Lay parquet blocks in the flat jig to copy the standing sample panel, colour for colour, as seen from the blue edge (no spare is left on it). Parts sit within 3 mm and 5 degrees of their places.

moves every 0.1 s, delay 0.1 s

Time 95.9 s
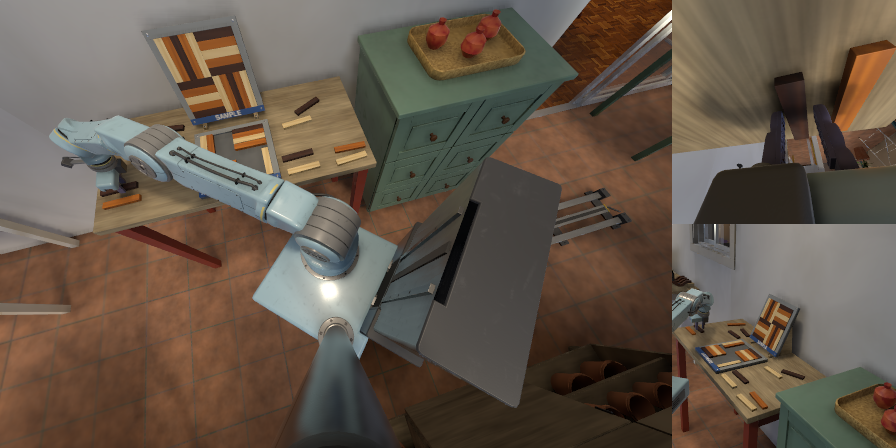C569 R316666354476597490532499405030e404599333

hold
R500500500501500500470
R500500500
hold
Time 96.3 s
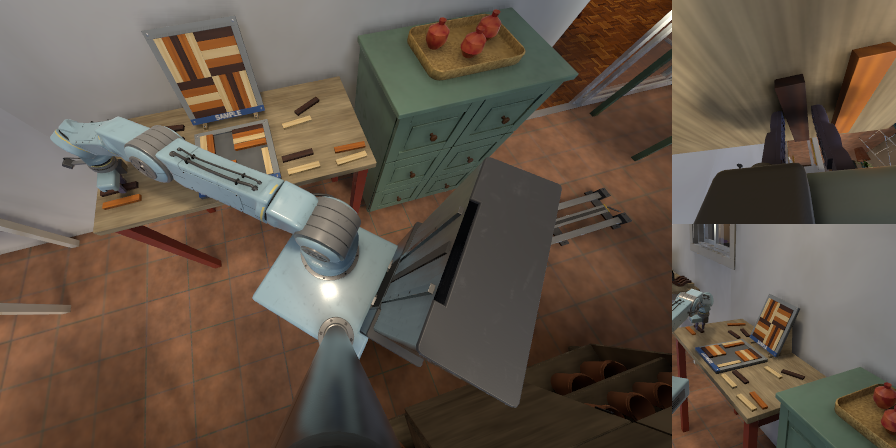C569 R316666354476597491532499405024e404599332

hold
hold
hold
hold
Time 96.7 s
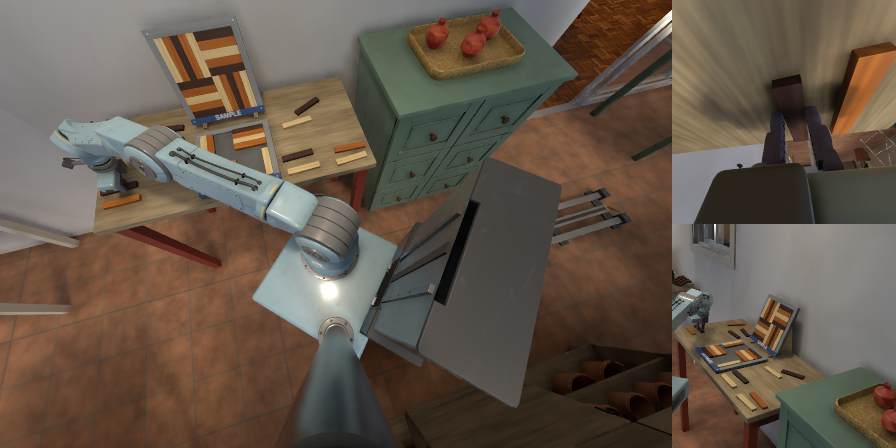C569 R316666354476597491532499405022e404599332

R500494500
R500484500
R500484500
R500492500
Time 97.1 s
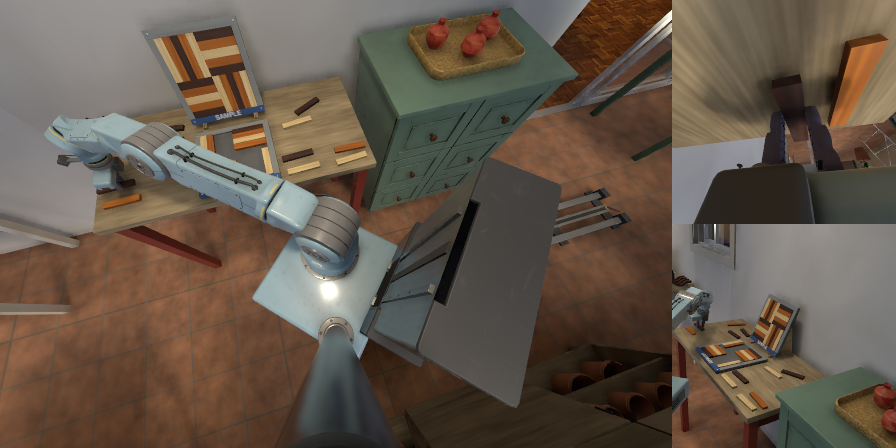C569 R316662354475597491532500405022e404597332

hold
hold
R501499500500499500500
R508493504500492500500
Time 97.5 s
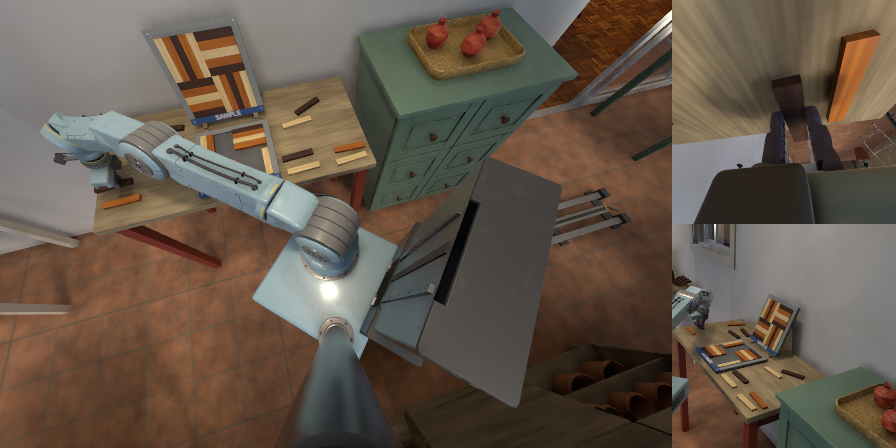C569 R316661354476597491532499405022e404596332

R516486509501485500500
R525484515502481500500
R530486517501481500500e522468525
R534487519501481501500e526468528
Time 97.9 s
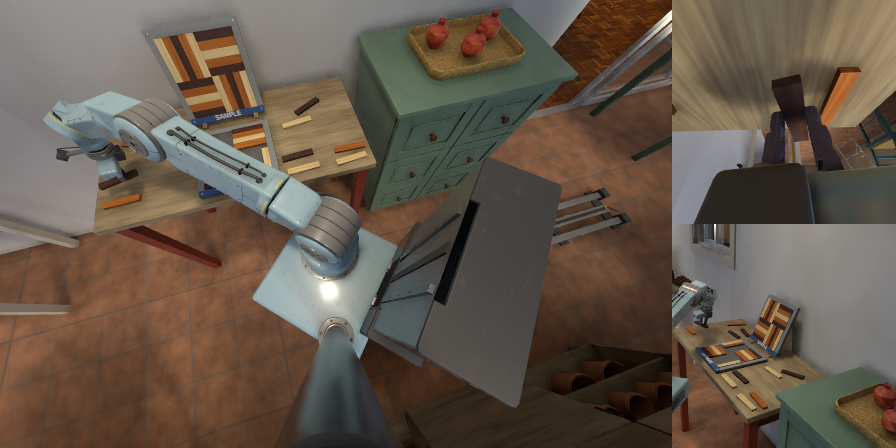C569 R324656358477597488552502415022e409587337

R535489520501481501500
R535491520501481501500
R536493521501481501500
R537494521501481501500
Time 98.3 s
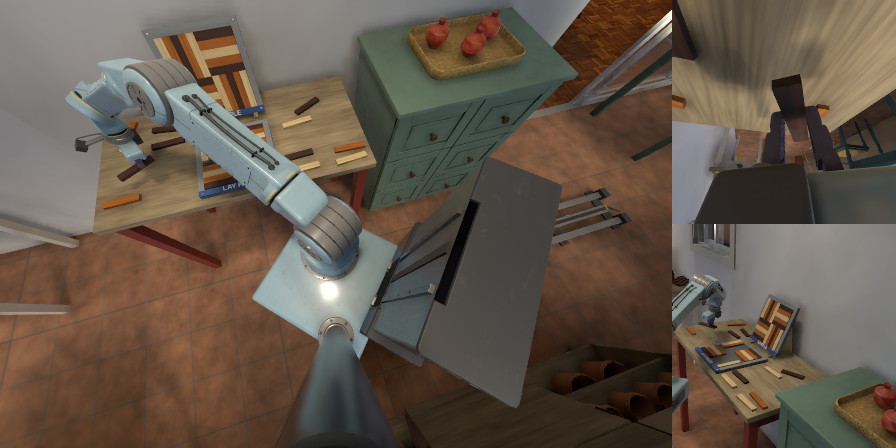C569 R339651367479596483574505433022e420574348

R536495520501482501500
R537496521501481501500
R536497521500481501500
R536498521500481502500e529495523
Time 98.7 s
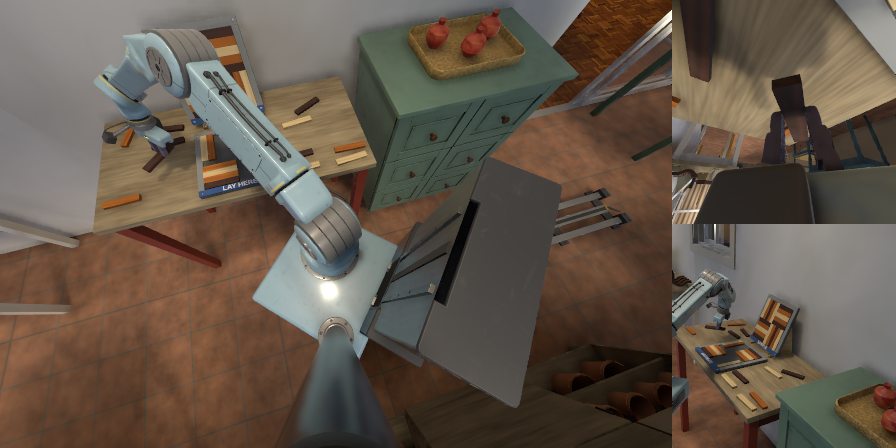C569 R355649376482596480590508457022e432567357

R537500521500481502500
R538501521500481502500
R536502520500482503500
R536503521500482503500
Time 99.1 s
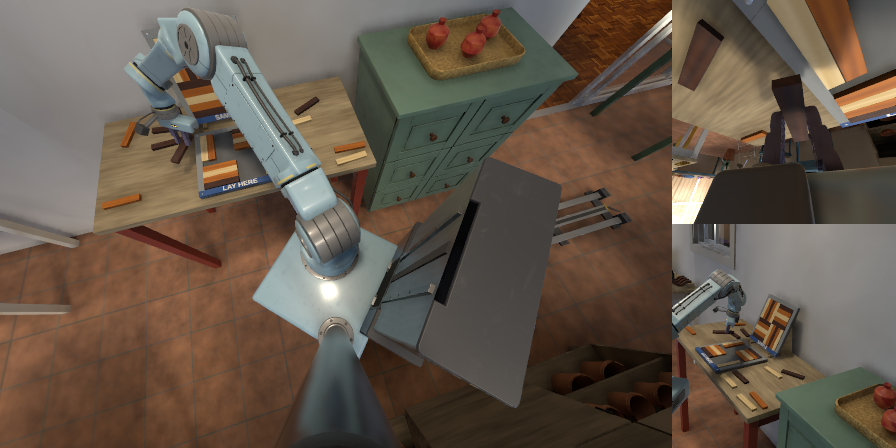C569 R371649385485596475598511484022e444565367

R535505520500481503500
R531508518500481503500
R527510515500482503500
R519512511499484503500
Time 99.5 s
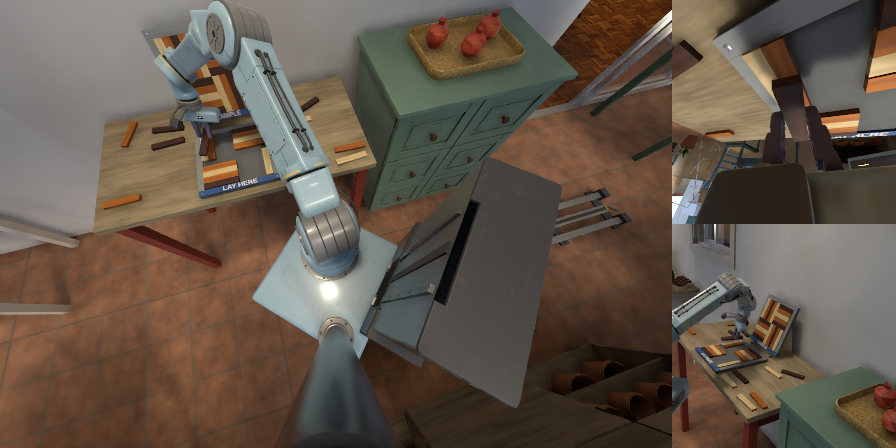C569 R385652393487595471598517512022e455565373

R513515507499487503500e510515512
R505516504500493501500
R499515502
R496513501
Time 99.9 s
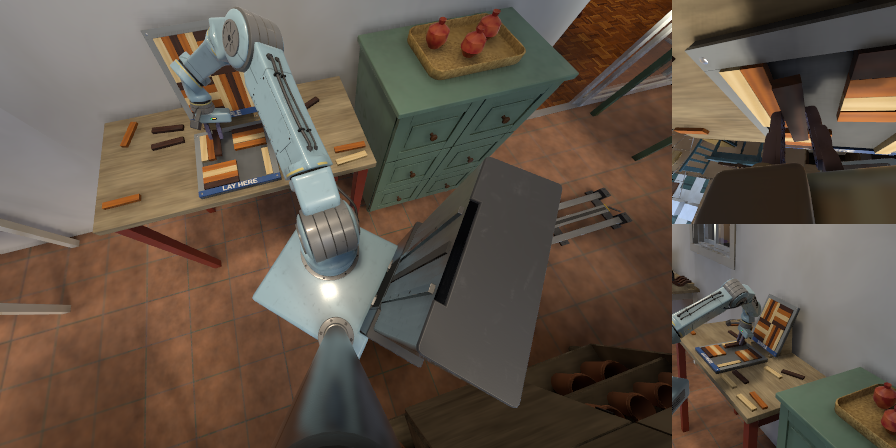C569 R389658396489594468594520527022e459571378

R497510501500500500500
R496505501
R494501501
R495500501
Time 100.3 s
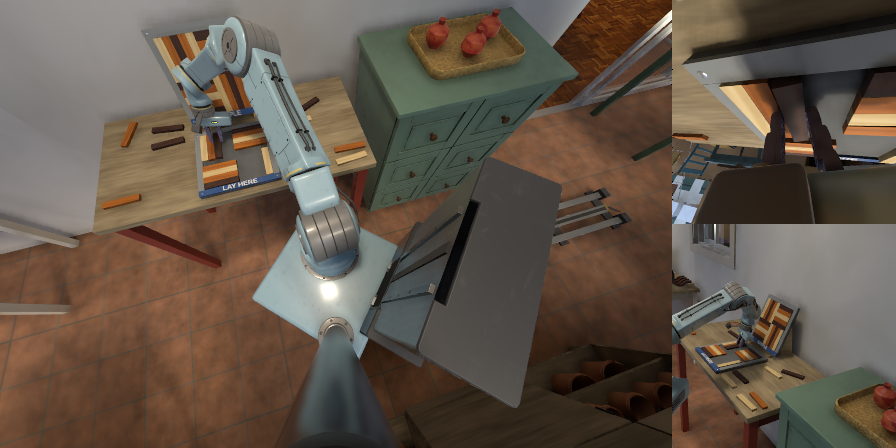C569 R388661396489594469594520527022e457574378

R498500500500500500510
R498500500500500501508
hold
hold
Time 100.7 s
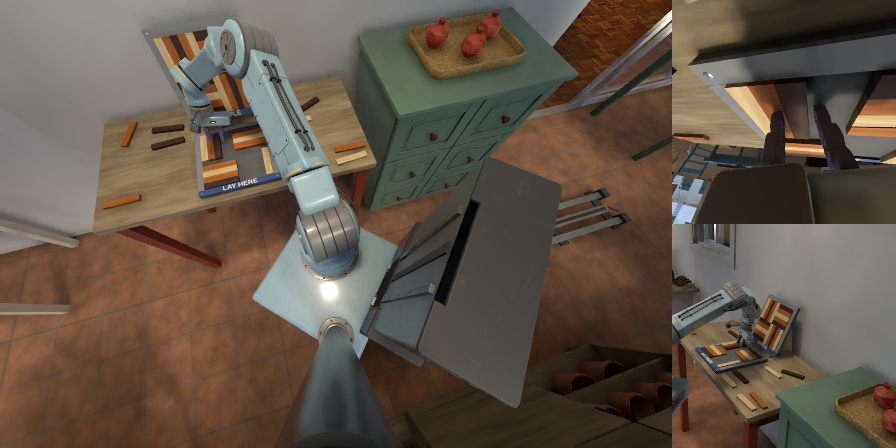C569 R387661396489594468594520527030e456575378

hold
R499499500
R498497499
hold
hold
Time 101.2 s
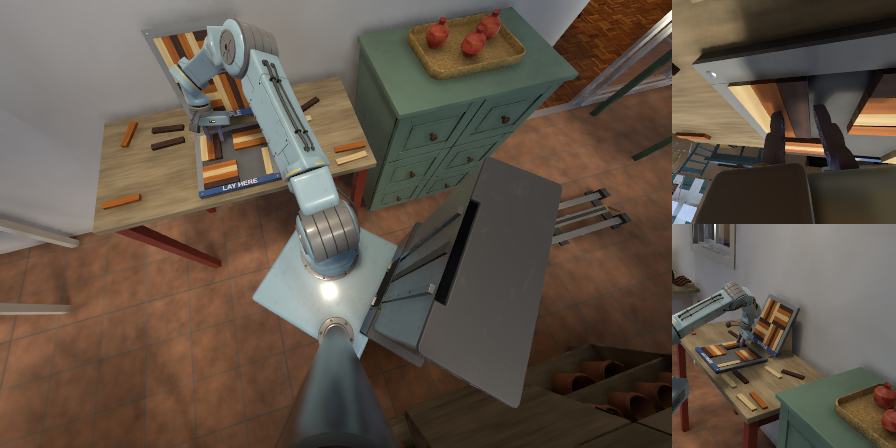C569 R386661396489594468594520527030e455575378

hold
R500493500
R501485499501500500470
R505484494507500498500
